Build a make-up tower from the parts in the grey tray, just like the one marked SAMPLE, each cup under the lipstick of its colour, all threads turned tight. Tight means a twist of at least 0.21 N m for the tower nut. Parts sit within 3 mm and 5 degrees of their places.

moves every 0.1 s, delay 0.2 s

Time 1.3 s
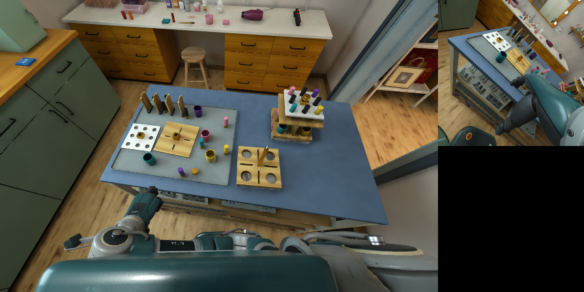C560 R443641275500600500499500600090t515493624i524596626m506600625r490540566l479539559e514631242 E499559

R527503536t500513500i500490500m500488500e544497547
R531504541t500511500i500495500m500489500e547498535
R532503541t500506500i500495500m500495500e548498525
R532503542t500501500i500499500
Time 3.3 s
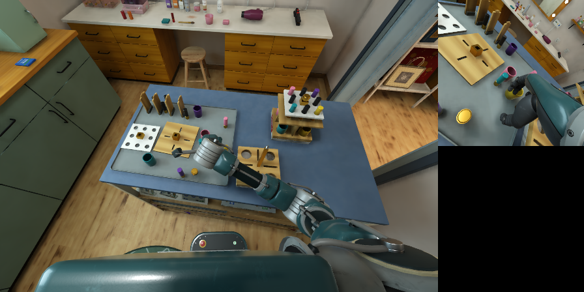C560 R489654333500600500499500600055t515512624i524582625m506582625r490540566l478539560e557624267 E499559

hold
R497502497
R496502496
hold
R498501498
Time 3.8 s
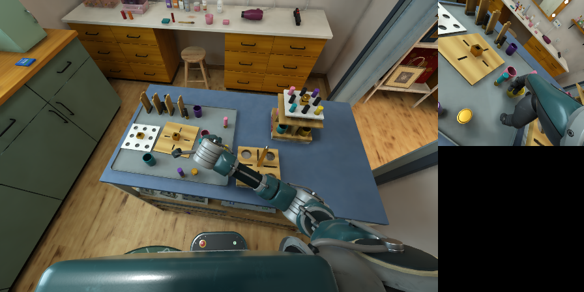C560 R488655333500600500499500600055t515512624i524582625m506582625r490540566l478539560e557624266 E499559

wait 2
R499496501
R501490504
R505489515
R511492528
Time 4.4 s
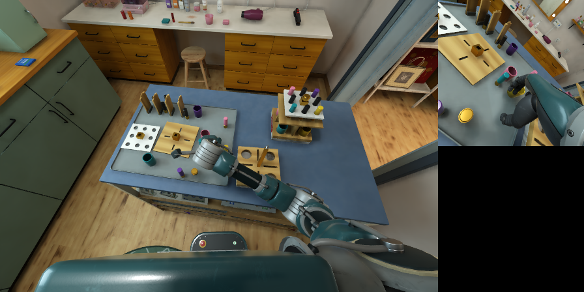C560 R489652334500600500499500600055t515512624i524582625m506582625r490540566l478539560e557624267 E499559

R514496535
R514501534
R509508522
R503513509500500500500
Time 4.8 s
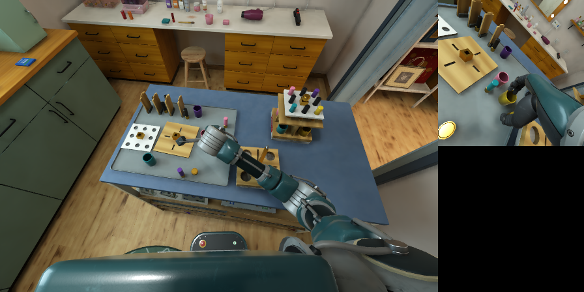C560 R494650347500600500499500600055t515512624i524582625m506582625r490540566l478539560e558620273 E499559

R499511500
R498506499
hold
hold
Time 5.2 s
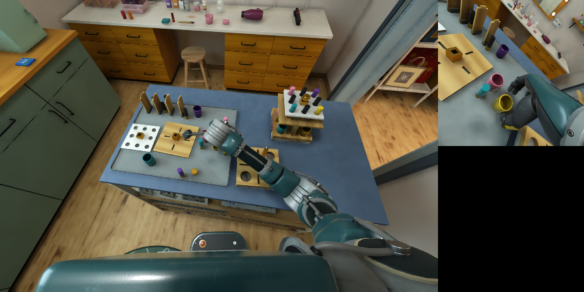C560 R496654349500600499499501600055t515512624i524582625m506582625r490540566l478539560e559620273 E499559

R498508498
R498516498e508498500
R498520498
R499518499t500503500i500497500m500498500
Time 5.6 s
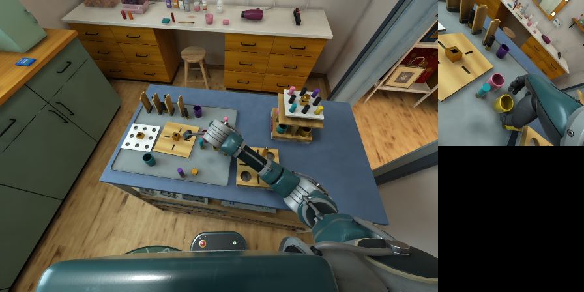C560 R496656349500600499499501600055t515512624i524582625m506582625r490540566l478539560e559621272 E499559

R499512499t500509500i500492500m500492500
R498506498t500505500i500490500m500489500
R498502498t500504500i500495500m500496500
Rt500503500i500496500m500496500
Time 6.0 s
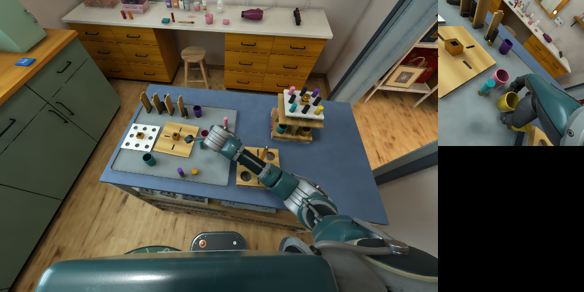C560 R496662350500600500500500600042t515518624i524575625m506575625r490540566l478539560e559621271 E499559

Rt500504500i500499500m500499500
Rt501513498i500495499m500494499r500500497l501500498
Rt502522495i499491498m500490497
Rt502523494i499490497m500489496r500500497l501500497e515486514
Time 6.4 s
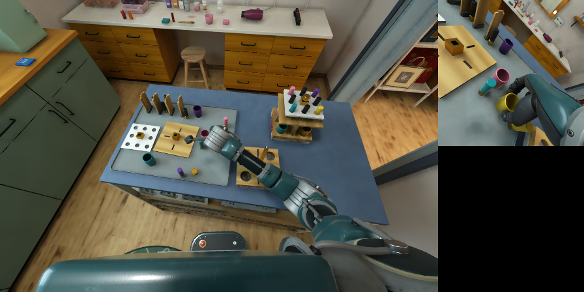C560 R496662350500600500499500600038t515520624i524572625m506574625r490540566l479539559e558622271 E499559

Rt502523494i499488497m500486496r500500497l501500497e523476524
R500501499r500500497e526470528
Rt501523494r500500497l500500498e523470527
R499501497i498489498r500500497l500500498e520469526
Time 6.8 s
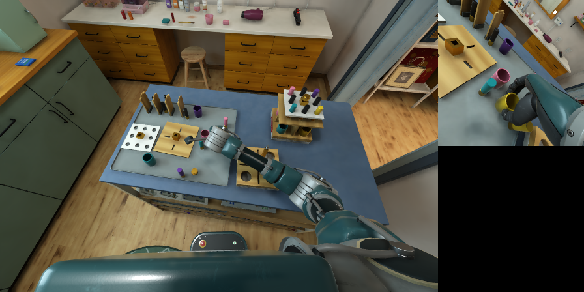C560 R496662350500600500500500600035t516521624i524570625m506573625r490540562l479539556e564615278 E499559

R499502497e518468525
Rt501522494i498490498m500488496r500501497l500501498e515467524
Rt501521495l500501498e512466523
R499503498t501520495i499491498m500489497e510466522
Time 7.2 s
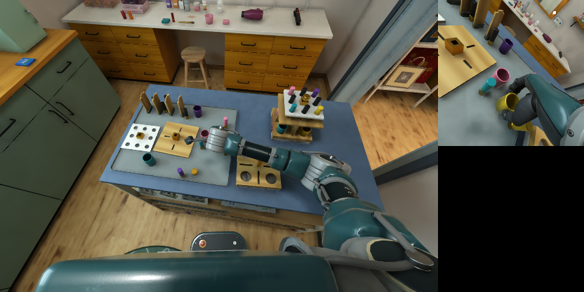C560 R495662350500600500500500600036t515521624i524570625m506573625r490541558l479540553e569603289 E499559

Rt501519495r499501499l500501499e508466521
R500503498t501519496l500501499e505466520
Rt501518496i498492498r500501499e503467518
R500503497499500499500r500501499e503477511
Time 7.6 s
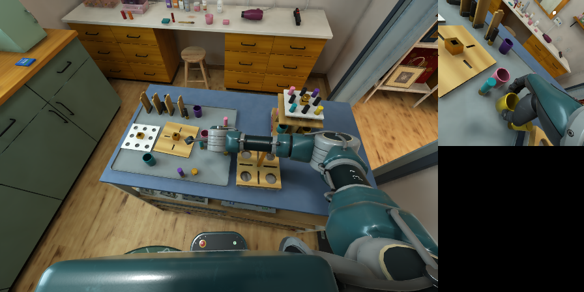C560 R495661350499600501500499600036t515521624i524570625m506573625r490541557l478541552e570590298 E499559

R499503497e504490503
Rt501519496r500501499
Rt501520495i499491498
hold
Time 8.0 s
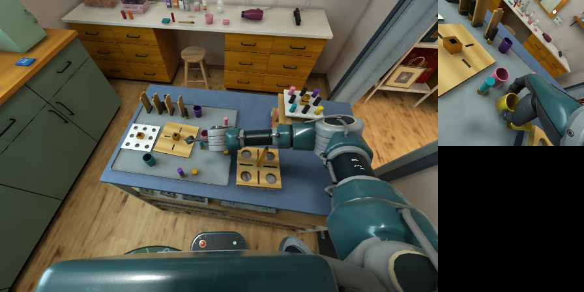C560 R496661350500600500500500600036t515521624i524570625m506573625r490543556l478542551e569584302 E499559

R498502497
R498494498
R500484499t502520495
R508473501
R520470503
R535476506e538476488
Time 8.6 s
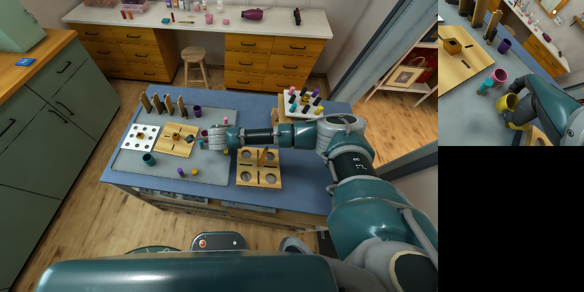C560 R497657350500600500500500600036t515521624i524570625m506573625r490543556l478542551e571581301 E499559

R545485508e542478482
R551491507499501499500e543481477
R552492503e541484473
R550491494e541484469
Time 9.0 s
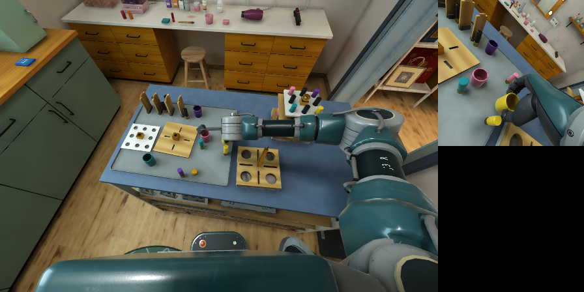C560 R513648353500600500500500600036t515521624i524570625m506573625r490543556l478542551e586573296 E499559

R549491486500501500500e541485464
R545492475e539486460
R542492468e536485457
R538493462
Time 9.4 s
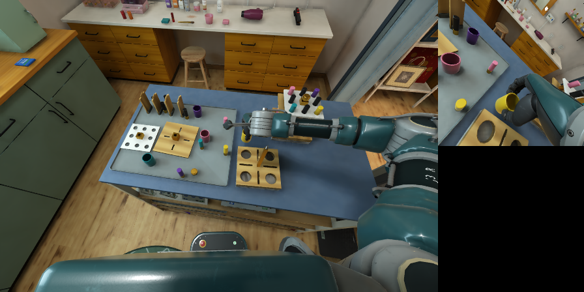C560 R534643350500600500501500600036t515521624i524570625m506573625r490543556l478542551e602566282 E499559

R534497461499501500500
R527511467
R518523476
R509525487
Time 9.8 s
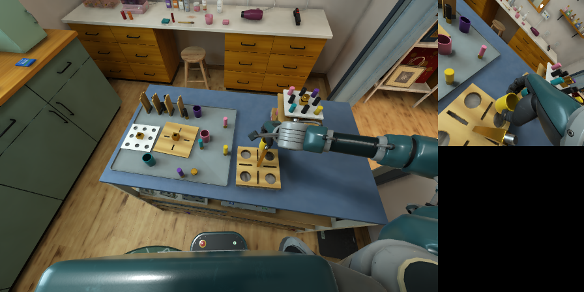C560 R552642335500600500502500600036t515521624i524570625m506573625r490543556l478542551e613562265 E499559

R502520494
R498512497
hold
hold
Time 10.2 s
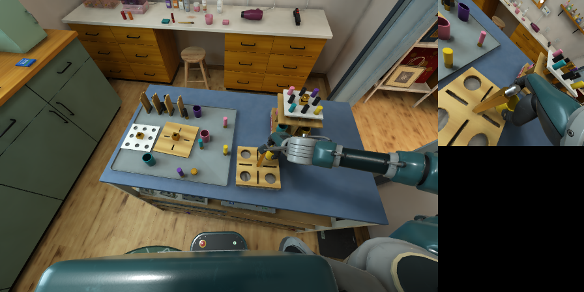C560 R555650332500600500502500600036t515521624i524570625m506573625r490543556l478542551e613564262 E499559

hold
R498501499498500499500
R498502499497500499500
R497502500494499498500
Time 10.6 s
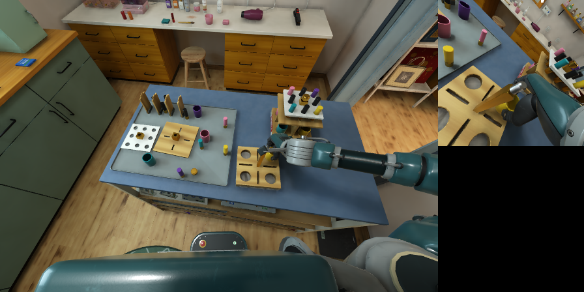C560 R555650332500600499502501600036t515521624i524570625m506573625r490543556l478542551e613564263 E499559

R497502500491499496500
R497501502490500495500
R497501501491500495500
R497501500493500497500
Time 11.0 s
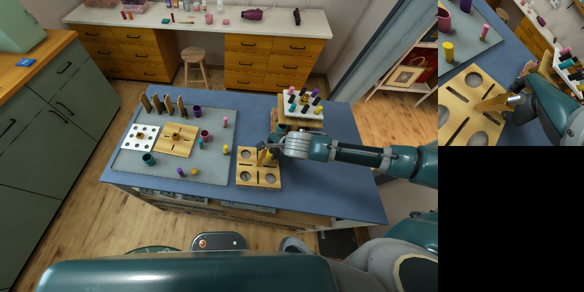C560 R555651333504599488502512599036t515521624i524570625m506573625r490543556l478542551e611564267 E499559

R498501499495500498500
hold
hold
hold
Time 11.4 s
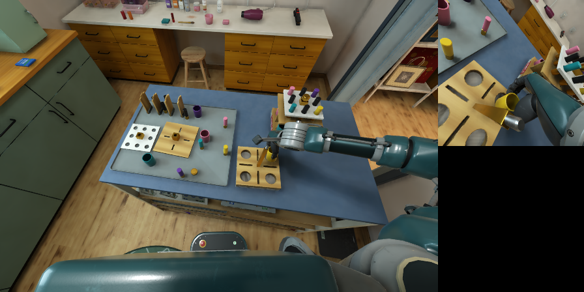C560 R555650333507598481503518598036t515521624i524570625m506573625r490543556l478542551e610564270 E499559

R497502498501500500500
R497501498503500501500
R498501498506500501500
R498501498508500502500
R498501498509500503500e504501491
